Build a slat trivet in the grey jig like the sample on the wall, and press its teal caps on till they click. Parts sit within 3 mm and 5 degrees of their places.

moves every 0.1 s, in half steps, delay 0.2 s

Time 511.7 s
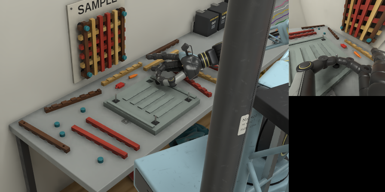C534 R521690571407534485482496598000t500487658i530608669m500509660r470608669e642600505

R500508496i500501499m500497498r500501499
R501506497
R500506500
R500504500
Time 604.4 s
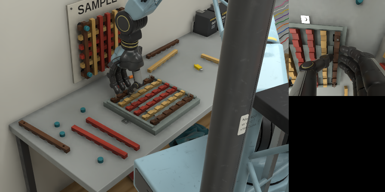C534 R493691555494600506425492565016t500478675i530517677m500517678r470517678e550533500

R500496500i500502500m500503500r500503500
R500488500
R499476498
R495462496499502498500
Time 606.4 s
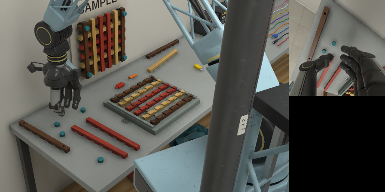C534 R440684510502600504529496596021t500477676i530520678m500521678r470520678e503526468

R446526455499534503500
R462520467499524503500
R477512481500514500500
R488506491500506500500
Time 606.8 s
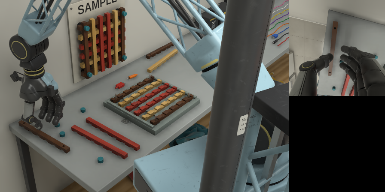C534 R427689499502600503555497584021t500477676i530520678m500521678r470520678e490531460

hold
hold
hold
R502500499
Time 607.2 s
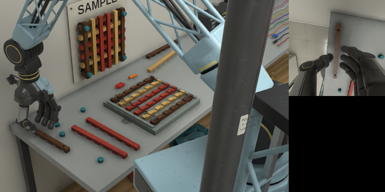C534 R424691497502600503559496581021t500477676i530520678m500521678r470520678e486533458

R505504497
R510510494
R514522492
R514532492502502499500
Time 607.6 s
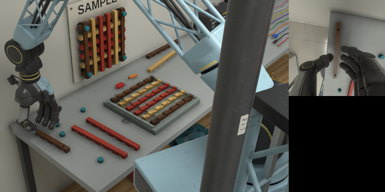C534 R425691497502600503558497581021t500477676i530520678m500521678r470520678e487532458

R509530495
R505520497
R502510499
hold
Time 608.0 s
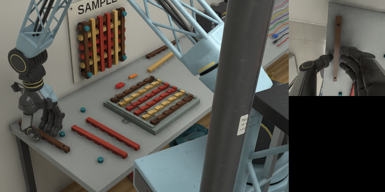C534 R427697496503600503559496580021t500477676i530520678m500521678r470520678e484534458

hold
hold
Rt500502500i500499500m500498500r500499500
Rt500506500i500496500m500494500r500495500
hold
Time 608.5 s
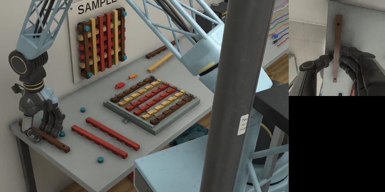C534 R427698496503600503559496581021t500477676i530520678m500521678r470520678e484535458

Rt500506500i500496500m500494500r500495500
Rt500501499i500501500m500499499r500499500
Rt500505498i500499499m500497498r500498499
Rt500508497i500497499m500496498r500497499
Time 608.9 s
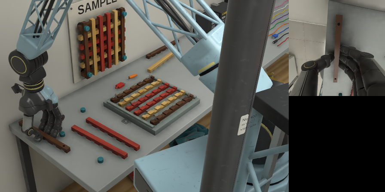C534 R427698496502600503559496581013t500481677i530517678m500517679r470517678e484535458

Rt500511496i500495498m500494498r500496498
hold
Rr500495498
Ri500495499m500494498
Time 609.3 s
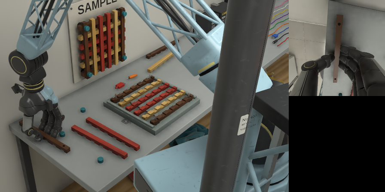C534 R427698496503600503559496581012t500482676i530517678m500517678r470516678e484535458

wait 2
R500488500
R500472500
R502448499
R504430500
R515430505
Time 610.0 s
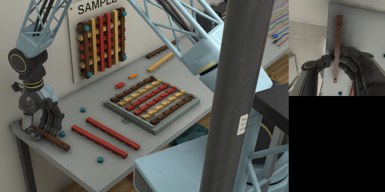C534 R427695496502600504559496581012t500482676i530517678m500517678r470517678e485534457

R531442514
R563460528500502500500
R590472543
R608482551500504500500e564468527
